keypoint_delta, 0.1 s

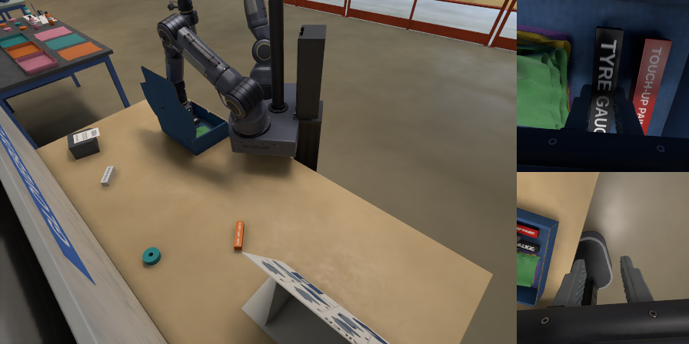R -364 528 1502, 0 100 0, 36 0 93, 38. L -413 838 1216, 1 100 0, -70 1 71, 23. Base. Camera 1675, -4 70 71, 100 6 0

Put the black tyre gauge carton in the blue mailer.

R500500500500500500500500500 L501509500506499494493500508 B500500500
